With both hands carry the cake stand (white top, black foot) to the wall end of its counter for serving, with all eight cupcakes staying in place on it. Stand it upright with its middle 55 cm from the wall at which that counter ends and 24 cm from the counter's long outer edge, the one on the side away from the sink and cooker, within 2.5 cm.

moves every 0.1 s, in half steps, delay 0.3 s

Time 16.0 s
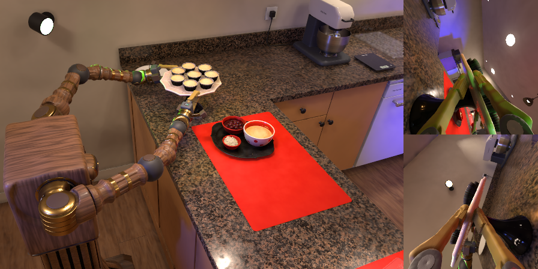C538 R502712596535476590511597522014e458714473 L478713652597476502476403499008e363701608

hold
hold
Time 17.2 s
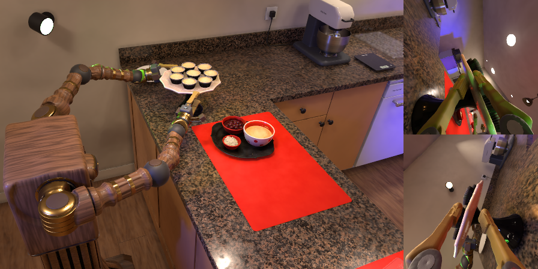C538 R501713588537476590510597522037e465712464 L478713656597476501476403500008e366701608

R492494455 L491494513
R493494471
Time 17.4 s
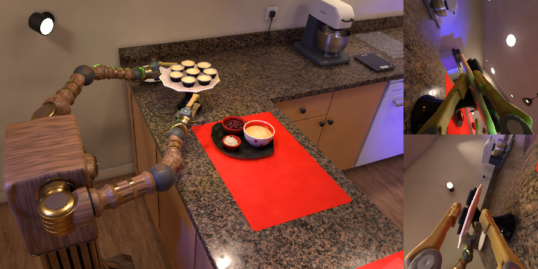C538 R501713582537477590510597521040e469710457 L477713660597476501476403499008e370702607

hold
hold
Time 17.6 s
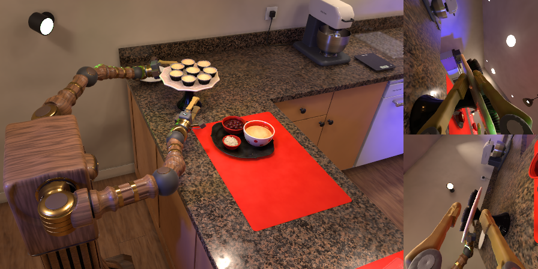C538 R501713576537477590509597521040e472709452 L477713664597476501476403499008e373703607

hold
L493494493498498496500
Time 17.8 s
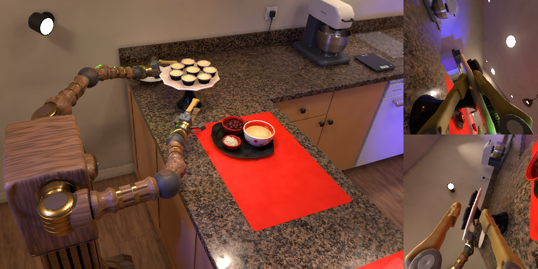C538 R501713573537477590509597521040e474708449 L477713664597476501476403499008e374703607

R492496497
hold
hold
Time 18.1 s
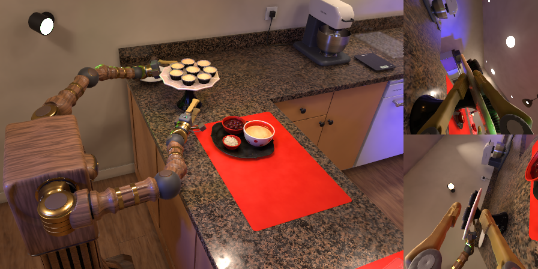C538 R501713573537477590510597521040e474708448 L477713664597476501476403499008e374703607

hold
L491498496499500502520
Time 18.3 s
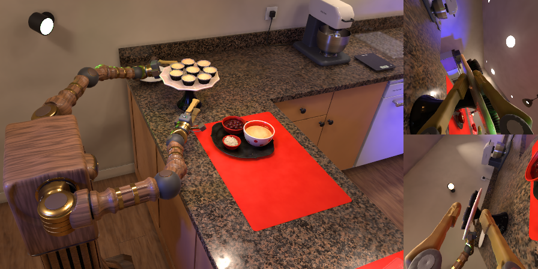C538 R501713573537477590510597521040e474708448 L477713664597476501476403499008e373703607

hold
hold
hold
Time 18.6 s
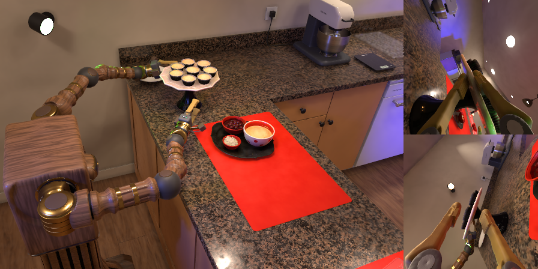C538 R501713573537477590510597521040e474708448 L477713664597476501476403499008e373703607

hold
hold
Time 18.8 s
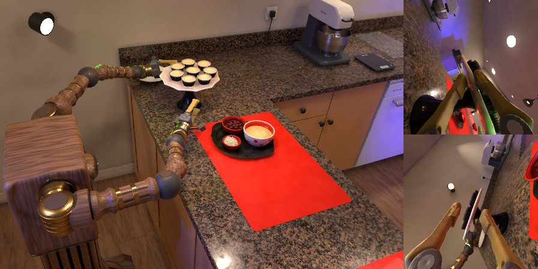C538 R501713573537477590510597521040e474708448 L477713665597477501477403499024e373703607

L492496494500498500500
L484496501
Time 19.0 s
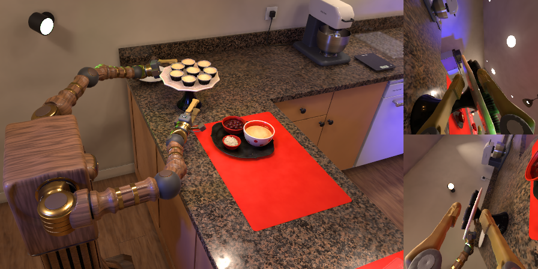C538 R501713573537477590510597521040e474708448 L477713664597477501477403499028e373703607

L473496510500498500507
L453498521
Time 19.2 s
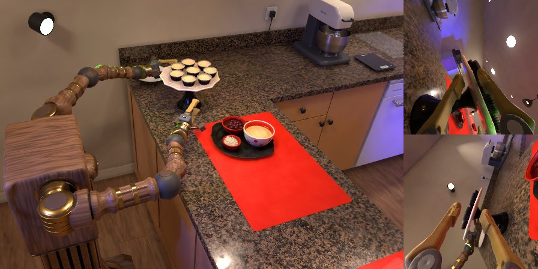C538 R501713573537477590510597521040e474708448 L477713664597476501476403500028e373703607

L439496528502498501511
L431494532
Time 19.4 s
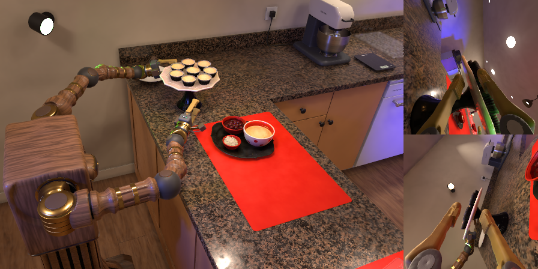C538 R501713573537477590510597521040e474708448 L476713665597476502476403499028e373703607

L431494532501500498500
L442496520
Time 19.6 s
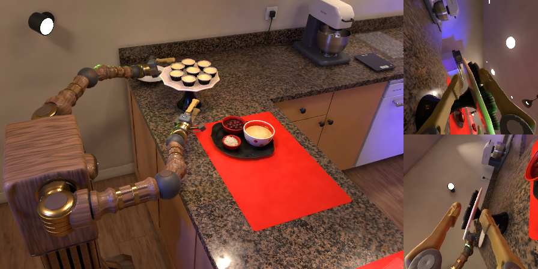C538 R501713573537477590510597521040e474708448 L474713667597476502476403500035e373704607

L458496505501502498500
L473494493
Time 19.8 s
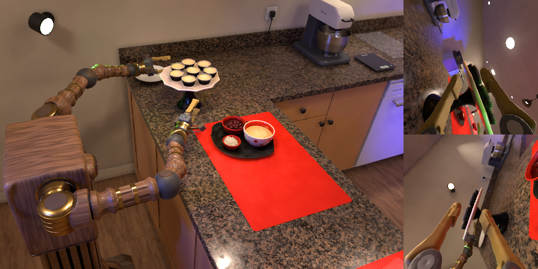C538 R501713573537477590510597521040e474708448 L466713672597476502476403499040e371705607

L485494487500500500503
L490494486500500500500
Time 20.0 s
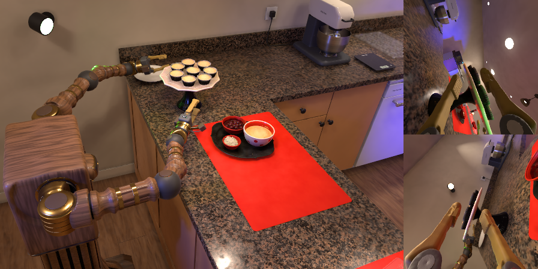C538 R501713573537477590509597521040e474708448 L462713675597476502476403499040e372708607

hold
hold
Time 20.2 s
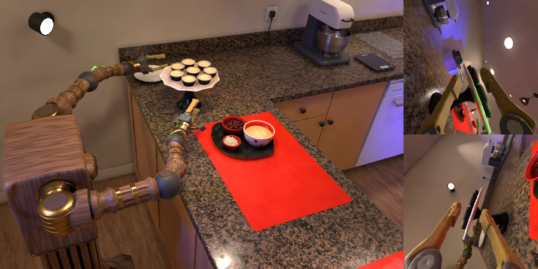C538 R501713573537477590510597521040e474708448 L460713676597476501476403499040e373709607

hold
hold
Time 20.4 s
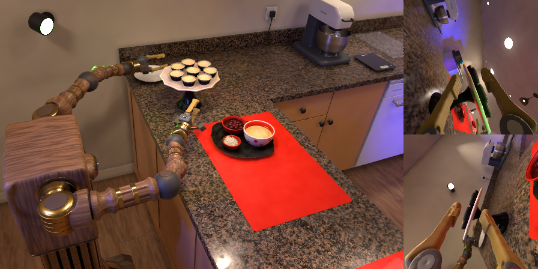C538 R501713573537477590510597521040e474708448 L460713676597476501476403499043e373709607

hold
hold
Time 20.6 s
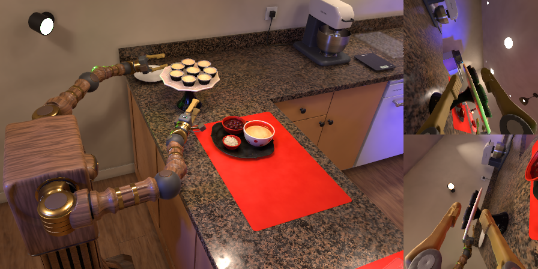C538 R501713573537477590510597521040e474708448 L460713676597476501476403499043e373709607

hold
hold
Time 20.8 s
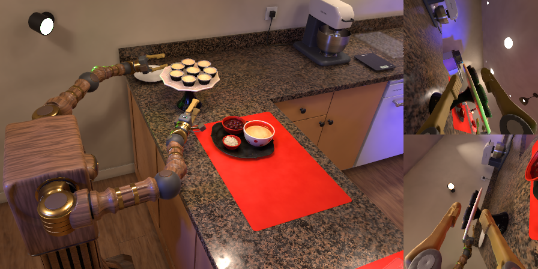C538 R501713573537477590510597521040e474708448 L460713676597476501476403499043e373710607

hold
hold
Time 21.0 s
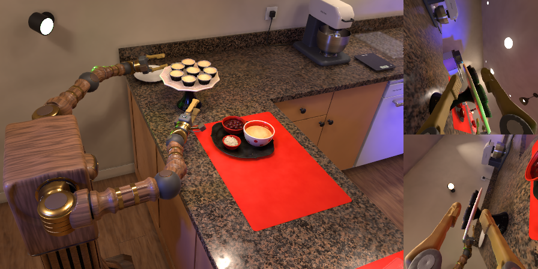C538 R501713573537477590510597521040e474708448 L460713676597476501476403499043e373709607

hold
hold
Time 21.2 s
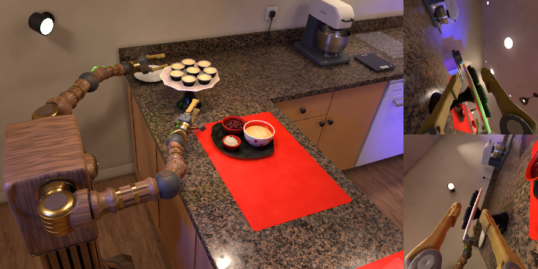C538 R501713573537477590510597521040e474708448 L460713676597476501476403499043e373709607

done
